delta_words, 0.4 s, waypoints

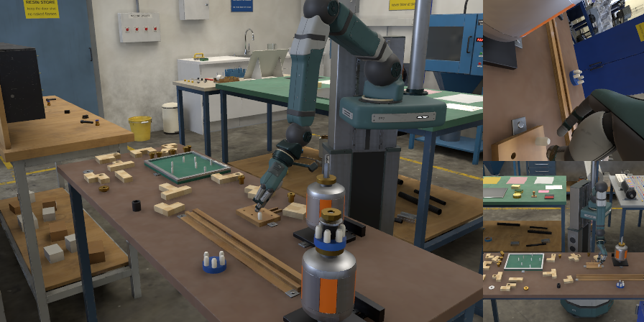R 46 512 1223, -39 91 18, -43 -1 -91, 8, tips 15 30 124, 15 64 125, 7 43 74. Base. Camera 569, -1 29 96, 100 2 0

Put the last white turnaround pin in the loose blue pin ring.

R down 19 tipaway 0 open 4t500498500i500503500m500500500 B500500500
